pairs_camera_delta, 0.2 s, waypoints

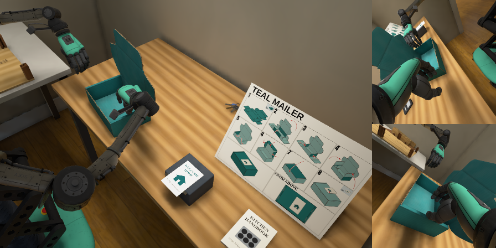R -231 -68 1079, -24 39 89, -50 -84 23, 37, tips 15 21 125, 22 72 126, 4 72 125, -13 73 122, -27 76 109. L -465 -234 1196, 1 70 71, -68 -52 52, 37, tips 15 -21 124, 21 -73 125, 4 -73 125, -13 -73 122, -28 -75 109. Base. Camera 848, 0 -69 -73

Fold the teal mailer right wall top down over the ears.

R: position x=+0 y=+2 z=+2 grip=-1 thumb thumb_x=+0 thumb_y=+0 thumb_z=+0 index index_x=+0 index_y=+1 index_z=+0 middle middle_x=+0 middle_y=-1 middle_z=+0 little little_x=+0 little_y=+0 little_z=+0 | L: position x=+0 y=+0 z=+0 grip=-1 thumb thumb_x=+0 thumb_y=+0 thumb_z=+0 index index_x=+0 index_y=+0 index_z=+0 middle middle_x=+0 middle_y=+0 middle_z=+0 ring ring_x=+0 ring_y=+0 ring_z=+0 little little_x=+0 little_y=+0 little_z=+0 | base forward=+0 left=+0 turn_left=+0.0
